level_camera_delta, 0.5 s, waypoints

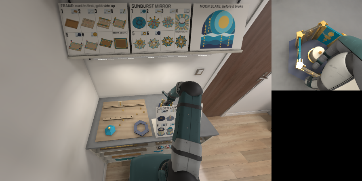R 300 779 602, -48 87 -8, 75 46 48, 10, tips 15 29 124, 15 65 126, 6 43 73. Base. Camera 1706, 0 68 74, 100 0 0

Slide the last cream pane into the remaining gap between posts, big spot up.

R465463505503488498495t500502499i500496499m500500500 B500500500
